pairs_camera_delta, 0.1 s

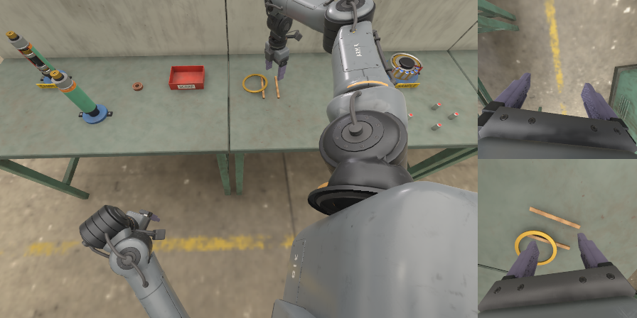R 157 -384 885, 8 43 90, 54 74 -40, 72. L -279 232 611, 0 44 90, -29 86 -42, 94. Base. Head -73 64. Camera 736, 0 -44 -90

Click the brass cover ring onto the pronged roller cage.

R: position x=-29 y=-10 z=+7 rotation rx=+0.5 ry=+3.1 rz=+5.2 | L: position x=-1 y=+0 z=+0 | base forward=+0 left=+0 turn_left=+0.0
